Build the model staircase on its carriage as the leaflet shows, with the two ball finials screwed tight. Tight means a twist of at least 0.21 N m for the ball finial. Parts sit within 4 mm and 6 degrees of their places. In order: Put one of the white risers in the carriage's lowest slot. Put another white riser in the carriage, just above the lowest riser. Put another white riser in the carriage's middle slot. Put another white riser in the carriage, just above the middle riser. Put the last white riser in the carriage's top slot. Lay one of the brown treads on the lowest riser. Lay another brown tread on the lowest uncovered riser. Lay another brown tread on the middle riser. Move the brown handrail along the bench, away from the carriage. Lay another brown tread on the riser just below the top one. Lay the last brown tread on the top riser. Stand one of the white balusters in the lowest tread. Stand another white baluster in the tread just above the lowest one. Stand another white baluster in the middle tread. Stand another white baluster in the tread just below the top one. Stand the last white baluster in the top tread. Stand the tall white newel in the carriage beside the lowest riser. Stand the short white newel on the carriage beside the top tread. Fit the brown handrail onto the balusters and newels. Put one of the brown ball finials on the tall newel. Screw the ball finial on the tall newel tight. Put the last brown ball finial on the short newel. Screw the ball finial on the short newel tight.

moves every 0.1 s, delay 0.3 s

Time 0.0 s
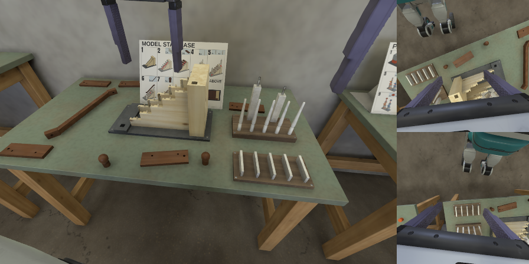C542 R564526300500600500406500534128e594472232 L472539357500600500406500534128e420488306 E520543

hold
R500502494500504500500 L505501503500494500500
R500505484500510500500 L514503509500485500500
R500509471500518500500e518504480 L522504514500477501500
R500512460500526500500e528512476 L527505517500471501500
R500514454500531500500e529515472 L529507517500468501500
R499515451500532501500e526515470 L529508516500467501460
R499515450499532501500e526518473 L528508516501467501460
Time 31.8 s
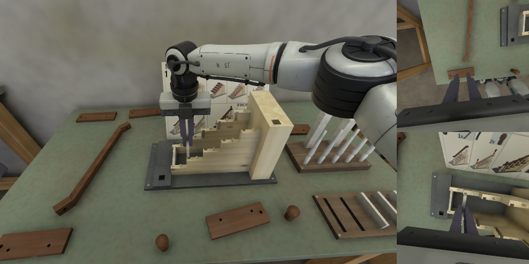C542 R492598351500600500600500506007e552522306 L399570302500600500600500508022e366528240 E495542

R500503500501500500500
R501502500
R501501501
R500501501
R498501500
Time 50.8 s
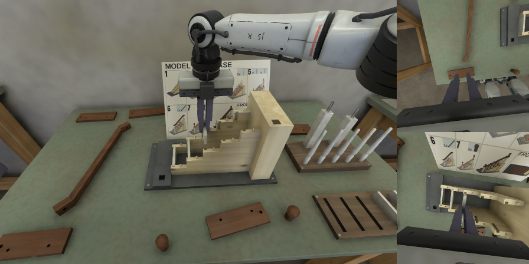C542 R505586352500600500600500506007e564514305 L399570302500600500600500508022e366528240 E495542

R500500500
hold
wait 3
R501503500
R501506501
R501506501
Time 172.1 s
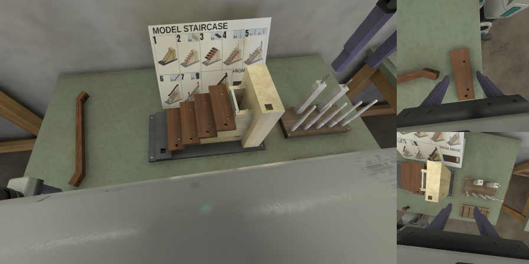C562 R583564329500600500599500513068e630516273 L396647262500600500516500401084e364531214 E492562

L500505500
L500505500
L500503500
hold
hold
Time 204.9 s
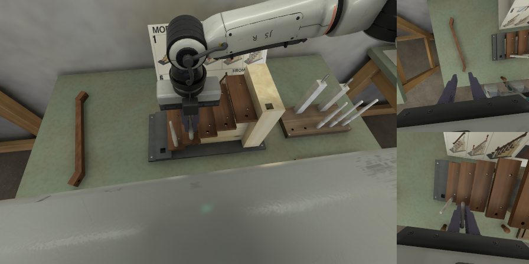C562 R494609316499600500599501511012e569526317 L395563303500600500599500513035e365522239 E492562

R500504500
R500504500
R500503500500500500510
R500502500500500500503
hold
hold
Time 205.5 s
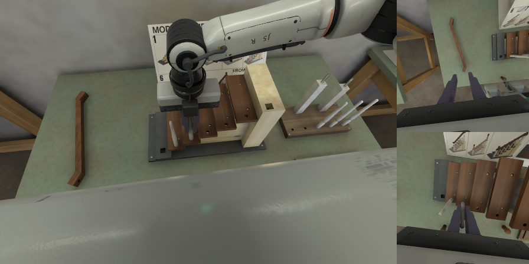C562 R494610316499600500599501511012e569527317 L395563303500600500599500513035e365522239 E492562

hold
hold
hold
hold
R500499500500500500511
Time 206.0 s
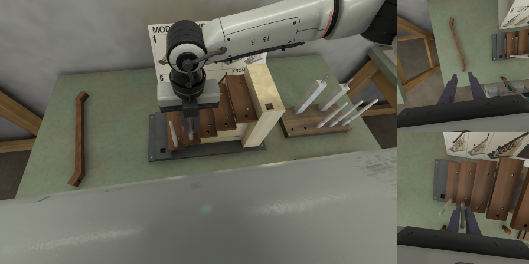C562 R494611316499600500599501511015e569527317 L395563303500600500599500513035e365522239 E492562

hold
hold
hold
hold
hold
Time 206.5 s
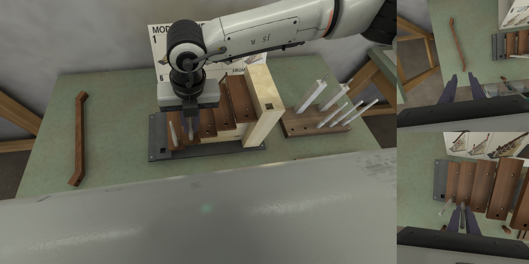C562 R494611316499600500599501511015e569527317 L395563303500600500599500513035e365522239 E492562

hold
hold
hold
R500489500
R500476500
R500465500e502479499
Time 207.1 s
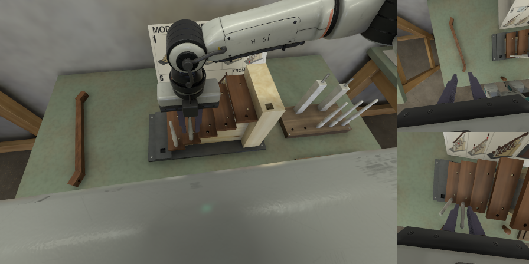C562 R494611316499600500599501511026e569527317 L395563303500600500599500513035e365522239 E492562

R501458500500500500506e504476498
R505456501e509475496
R513458502e515478494
R529459505
R544461507
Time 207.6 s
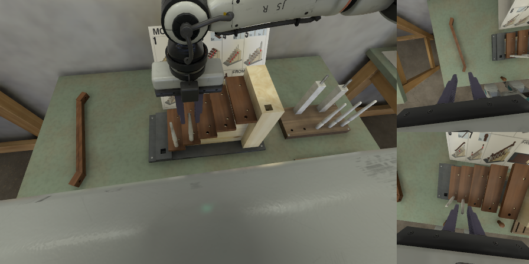C562 R495595316498600500599502511026e570520317 L395565303500600500599500513035e365522238 E492562

R555466509
R560471510
R563480511
R565491511
R566504511499500498500
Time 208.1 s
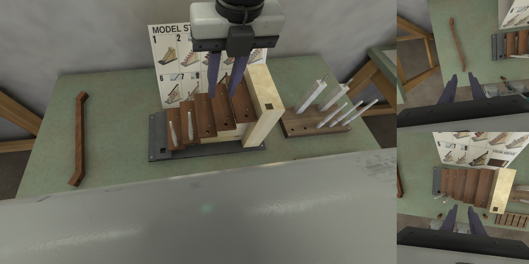C562 R516573319498600501599502511032e589510310 L395564303500600500599500513035e365522238 E492562

R566513511e543514465
R564521511e539516463 L500500500
R563525511e533517463
R563526511
R562525511
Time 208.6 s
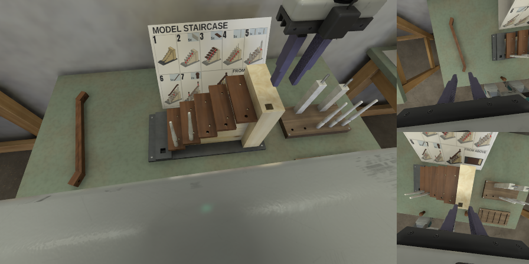C562 R552573325498600500599502511032e616515293 L395564303500600500599500513035e365522238 E492562

R562526510
R562526510
R562525511
R560524511
R551521509
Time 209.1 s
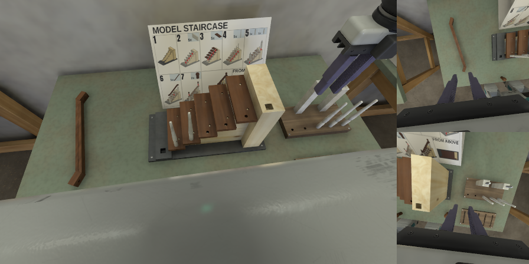C562 R586587331499600499599502511032e631524273 L395564303500600500599500513035e365522238 E492562

R538518507
R522517504
R509516502
R503509501
hold
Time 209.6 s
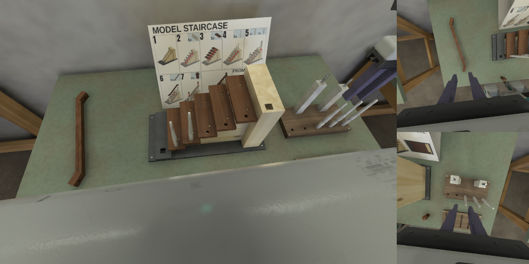C562 R613599336499600499599501511032e634528264 L395564303500600500599500513035e365522238 E492562

hold
R499500500
hold
hold
hold
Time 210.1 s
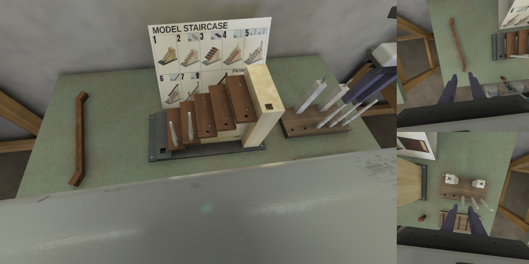C562 R614602336499600500599501511032e634528264 L395564303500600500599500513035e365522238 E492562

R500509502500500499500
R499520503
R499530502
R500536501
R501539500e498503507
R501538500e497502508
R500530501501500500500
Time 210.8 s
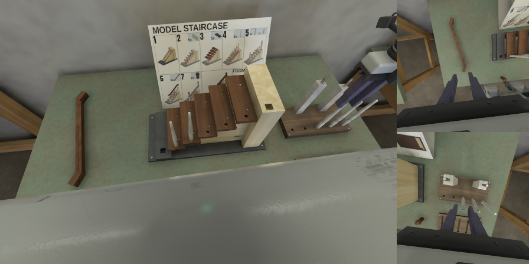C562 R614610337500600499599500511032e634529266 L395564303500600500599500513035e365522238 E492562

R500522500
R500511500
R500503500
hold
R500500500500500500468
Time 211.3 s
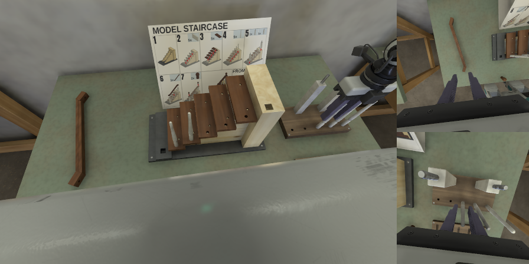C562 R614628337500600500599500511032e632532270 L395564303500600500599500513035e365522238 E492562

hold
hold
hold
hold
hold
hold
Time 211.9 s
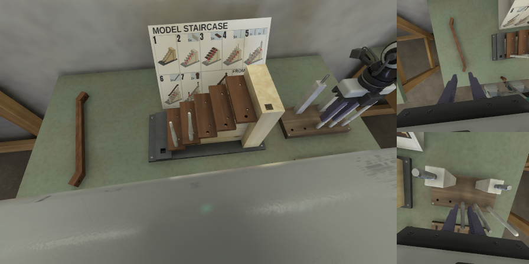C562 R614629337500600500599500511018e632532270 L395564303500600500599500513035e365522238 E492562

hold
R499490499
R496480498
R484474494
R470472488
R459468483
R451464479
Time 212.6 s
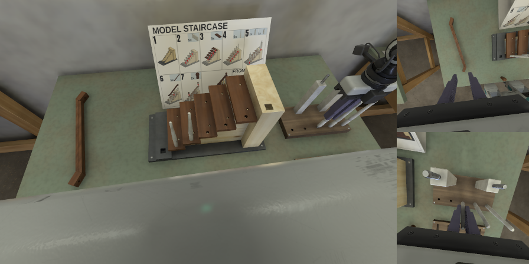C562 R614625337500600500599500511012e633531269 L395564303500600500599500513035e365522238 E492562

R448463477
R447463477
R447463478
R447462478e490489522
R447462477e487486527
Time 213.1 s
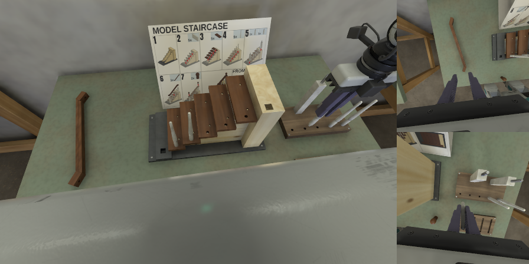C562 R591607327501600501599499511012e634529266 L395564303500600500599500513035e365522238 E492562

R447463477e481484533
R445465479e475480538
R442469482
R438479489
R434490498
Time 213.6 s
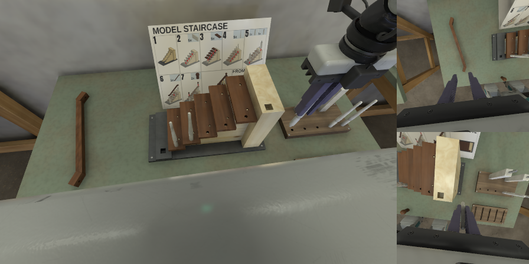C562 R562586315501600501599499511012e628523279 L395564303500600500599500513035e365522238 E492562

R434504507
R436515514500500501500e443496537
R444521516
R454523515
R470523511
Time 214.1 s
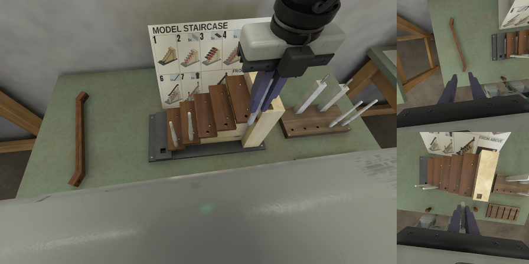C562 R529577311501600500599499511012e603513303 L395564303500600500599500513035e365522238 E492562

R483522507
R492522504
R497522502
R499521501
R500518500
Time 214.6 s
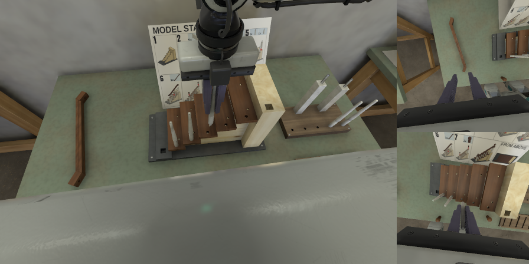C562 R508589317501600500599499511012e582517314 L395564303500600500599500513035e365522238 E492562

R501511500
hold
R500500500
hold
hold
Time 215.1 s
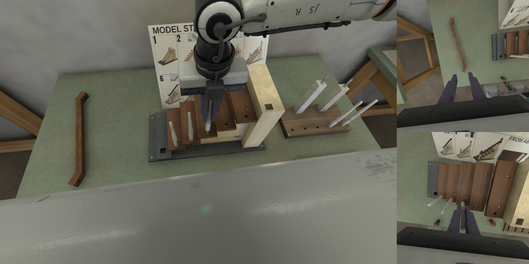C562 R507599318500600500599500511012e581522315 L395564303500600500599500513035e365522238 E492562

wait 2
R500501499
R500502498
R500503499
R501502500
R500501500
R499501500
R499501499500500499500
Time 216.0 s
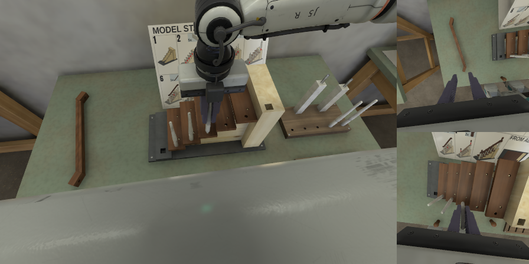C562 R507600317500600500599500511012e581522315 L395564303500600500599500513035e365522238 E492562

hold
R501500500
R502501500
R501502500
R500502500
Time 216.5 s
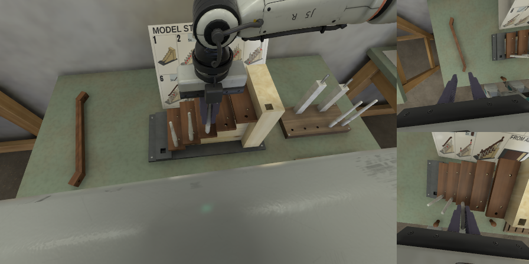C562 R507600317501600500599499511012e581522315 L395564303500600500599500513035e365522238 E492562

R499501501
hold
R500500500
hold
hold
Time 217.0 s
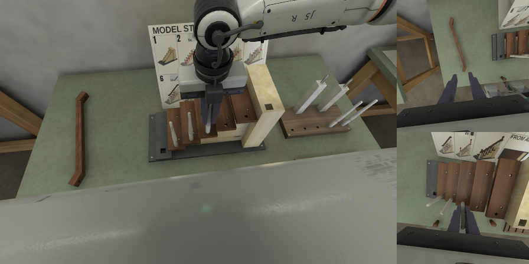C562 R507601317501600500599499511012e581523315 L395564303500600500599500513035e365522238 E492562

R500502500
R500504500
R500504500
R500503500500500500510
R500502500500500500503
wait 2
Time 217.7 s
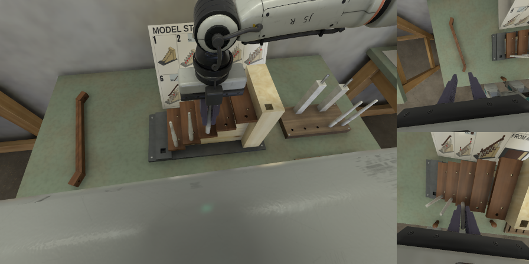C562 R507602317501600500599499511012e581523315 L395564303500600500599500513035e365522238 E492562

hold
hold
hold
hold
R500500500500500500511
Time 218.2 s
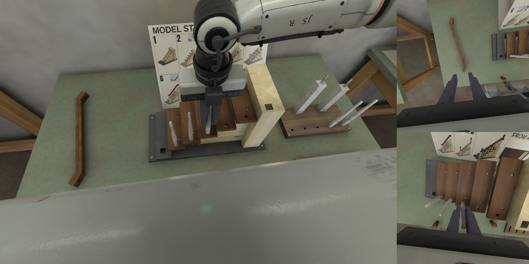C562 R507602317501600500599499511015e581524315 L395564303500600500599500513035e365522238 E492562

hold
hold
hold
hold
hold
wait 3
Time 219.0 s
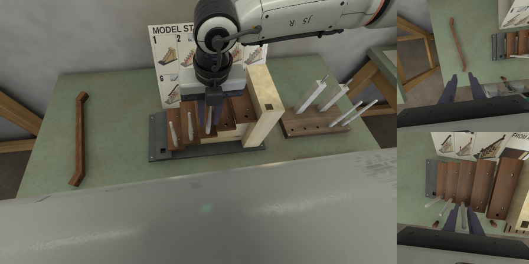C562 R507602317501600500599499511026e581524315 L395564303500600500599500513035e365522238 E492562

hold
R500489500
R500477500
R500466500
R500460500
R500457500e501476496
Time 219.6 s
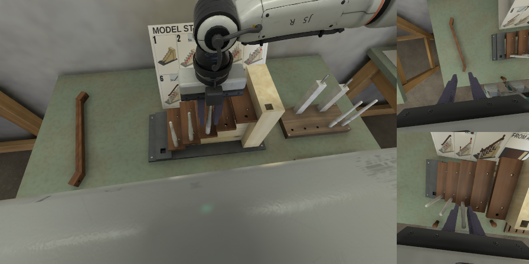C562 R507601317501600500599499511026e581523315 L395564303500600500599500513035e365522238 E492562

R501458500499500500506
R506459501
R514464503
R533481506500500500500
R550500509
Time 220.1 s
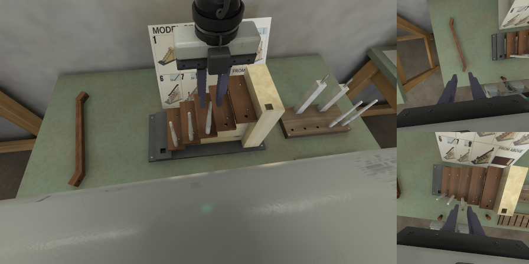C562 R507579317501600500599499511026e582512313 L395564303500600500599500513035e365522238 E492562

R559511510
R562516510
R562517511
R562517511e542512465
R561516510
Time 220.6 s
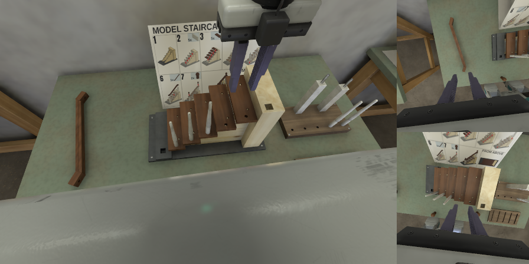C562 R527572321500600500599500511032e600512305 L395564303500600500599500513035e365522238 E492562

R561516510
R562516511
R562516511
R561516511500500500500
R561516511
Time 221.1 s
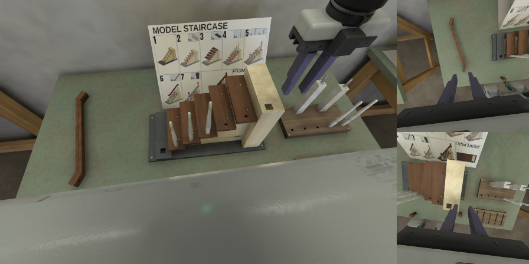C562 R562581327500600500599500511032e623520285 L395564303500600500599500513035e365522238 E492562

R562516511
R561516511
R561516511
R559516511
R549514509
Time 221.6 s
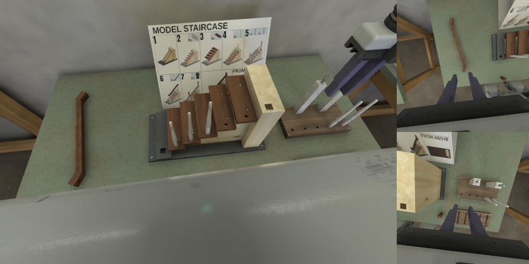C562 R596590333499600499599501511032e633526268 L395564303500600500599500513035e365522238 E492562

R537512507
R521512504
R508514502
R502509501
hold
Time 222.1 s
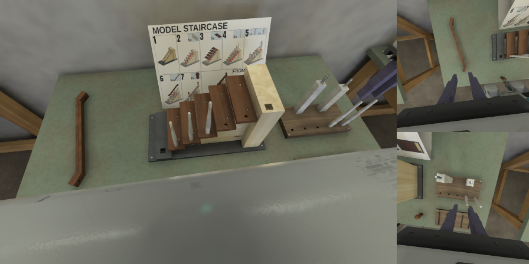C562 R624598337500600499599501511032e635528264 L395564303500600500599500513035e365522238 E492562

hold
hold
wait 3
R499510500
R500520501
R500530501
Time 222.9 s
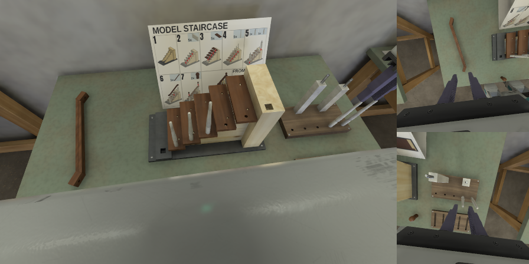C562 R627602338500600500599500511032e635528264 L395564303500600500599500513035e365522238 E492562

R500537501e499502506
R500540500e498502508
R500538501501500500500
R500531500
R500522500
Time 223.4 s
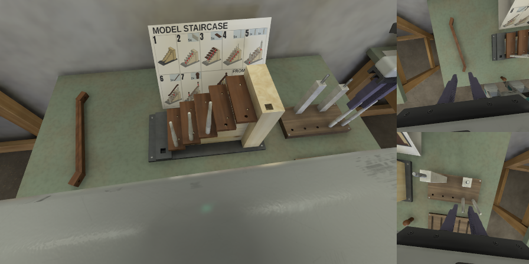C562 R627615338500600499599500511032e634530266 L395564303500600500599500513035e365522238 E492562

R500511500
hold
hold
R500500500500500500468
hold
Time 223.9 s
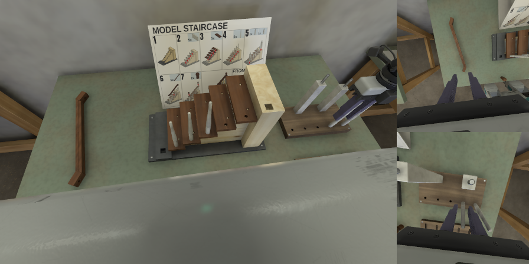C562 R626629338500600500599500511032e632532270 L395564303500600500599500513035e365522238 E492562

hold
hold
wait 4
R500491500
R497482499
R487476495
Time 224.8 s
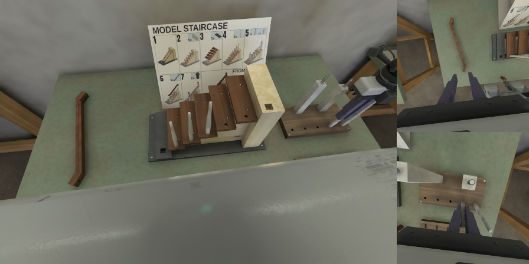C562 R627629338500600500599500511012e632532270 L395564303500600500599500513035e365522238 E492562

R476472490
R465468485
R457464481
R454462479
R453461479
